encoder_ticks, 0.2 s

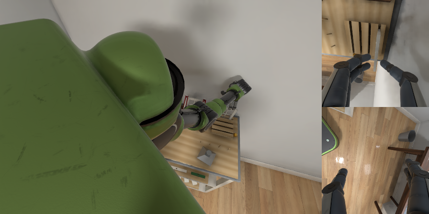R joints 21 -21 111 0 -105 -1, 339 -316 111, 40 -15 -90, 85 -31 43, 126, tips 0 -75 146, 12 74 147, -12 74 147. L joints 18 39 47 -18 -52 -136, 719 431 189, 7 -13 -99, 62 78 -6, 21, tips 0 20 145, 12 -18 146, -12 -18 146. Torso joints 842. Base. Head 68 55. Camera 61 68 998, 22 54 -82, 93 -38 0
2283,1809,3311,2048,857,2042,126,0,-75,146,12,74,147,-12,74,147,2249,2493,2581,1845,1454,497,21,0,20,145,12,-18,146,-12,-18,146,842,0,0,2048,2818,2669

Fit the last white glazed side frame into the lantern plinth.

2283,1809,3311,2048,857,2042,126,0,-75,146,12,74,147,-12,74,147,2250,2494,2578,1845,1457,497,21,0,20,145,12,-18,146,-12,-18,146,842,0,0,2048,2818,2669
